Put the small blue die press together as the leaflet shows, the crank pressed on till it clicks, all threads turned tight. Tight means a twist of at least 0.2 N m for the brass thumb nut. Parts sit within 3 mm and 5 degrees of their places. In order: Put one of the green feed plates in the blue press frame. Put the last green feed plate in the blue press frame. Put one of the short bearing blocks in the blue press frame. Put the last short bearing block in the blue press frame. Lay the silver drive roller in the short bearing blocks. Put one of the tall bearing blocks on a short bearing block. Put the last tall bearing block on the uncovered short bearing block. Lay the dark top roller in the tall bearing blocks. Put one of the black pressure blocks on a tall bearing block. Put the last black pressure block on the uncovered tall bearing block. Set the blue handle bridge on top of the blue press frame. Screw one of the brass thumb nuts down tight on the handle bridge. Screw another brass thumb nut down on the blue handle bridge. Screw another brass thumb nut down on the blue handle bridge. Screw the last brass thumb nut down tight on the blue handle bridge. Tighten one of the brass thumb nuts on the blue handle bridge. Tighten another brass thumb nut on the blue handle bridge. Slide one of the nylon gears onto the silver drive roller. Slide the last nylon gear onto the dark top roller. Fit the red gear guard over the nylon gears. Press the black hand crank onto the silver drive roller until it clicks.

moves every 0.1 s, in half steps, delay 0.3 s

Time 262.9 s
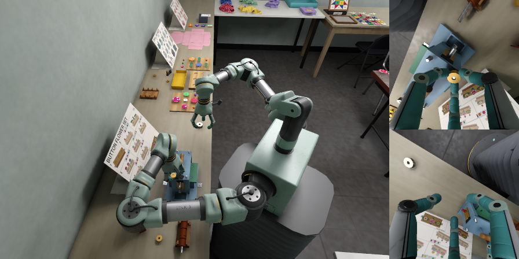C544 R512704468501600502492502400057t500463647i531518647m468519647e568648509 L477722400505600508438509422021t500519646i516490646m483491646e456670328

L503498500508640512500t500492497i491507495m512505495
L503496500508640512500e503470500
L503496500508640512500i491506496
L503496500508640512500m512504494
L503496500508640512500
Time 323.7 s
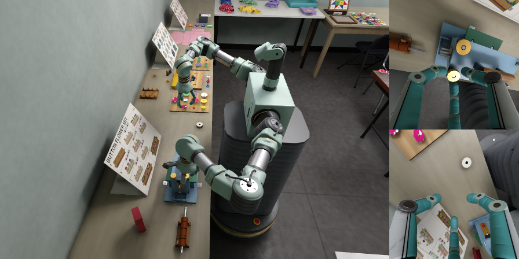C544 R486704514499600502544502410057t500463647i531518647m468519647e514648578 L492721400495599512424488564033t500524647i522488646m479488646e542659340

L503498503507362482500
L502498501507364482500e493506502
L502498501509364484500
L502496501507362485500
L504498501506362484500e496502502
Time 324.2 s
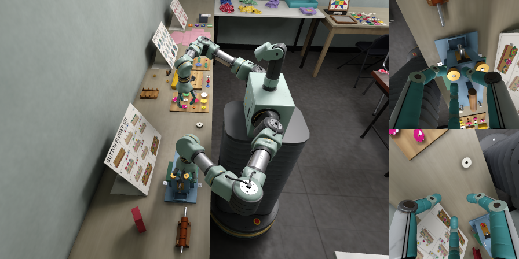C544 R486704514499600502544502410057t500463647i531518647m468519647e514648578 L492721400495599512411501455033t500524647i522488646m479488646e542661340

L503500503506362484500
L500504503507362482500
L500506503504362483500
L502508501500370484500
L503506503499410489500
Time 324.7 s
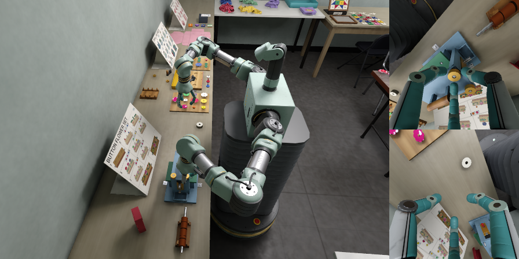C544 R486704514499600502544502410057t500463647i531518647m468519647e514648578 L492721400494599512496511401033t500524647i522488646m479488646e542662340

L503500503500454494500
L503498503
hold
hold
Lt500496500i497501500m503502500
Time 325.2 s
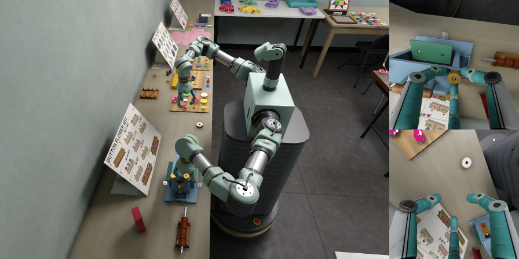C544 R486704514499600502544502410057t500463647i531518647m468519647e514648578 L492723400496600509555510417033t500524647i522488646m479488646e540664341

Lt500495500i496502500m504502500
Lt500495500i496502500m504502500
Lt500495500i496502500m504502500
Lt500495500i496502500m504502500
Lt500500499i496502500m501500500
Lt500495497i494503497m506504497
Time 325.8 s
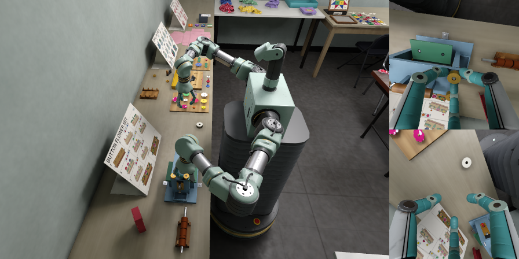C544 R486704514499600502544502410057t500463647i531518647m468519647e514648578 L492723400496600509555510417025t500520647i518490646m482490647e540664341

Lt500487493i485509491m515509491
Lt500481491i479512486m522513486
Lt500485493i483510490m518510490
hold
Lt500486494
L502496501499502502500
hold
L502498501499508502500m516511490
L502498501499542504500
